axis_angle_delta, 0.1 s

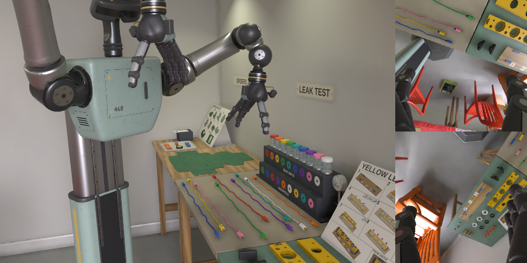R 456 -165 586, 0 0 -100, 0 100 0, 126, tips 0 -75 145, 23 74 147, 0 74 147, -23 74 147. L 446 251 401, -6 -15 -99, 95 -31 -1, 126, tips 0 76 145, 23 -103 129, 0 -74 147, -23 -103 129. Base. Camera 1112 -753 628, -66 73 -20, 75 66 -4

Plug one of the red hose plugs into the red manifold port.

right position: 0.0 0.0 0.0
left position: -0.7 1.3 -3.5; rotation: -0.02 0.14 0.99 18.3; thumb: 0.0 0.0 0.0; index: 0.0 0.1 0.0; ring: 0.0 0.1 0.0
base: 0.0 0.0 0.0
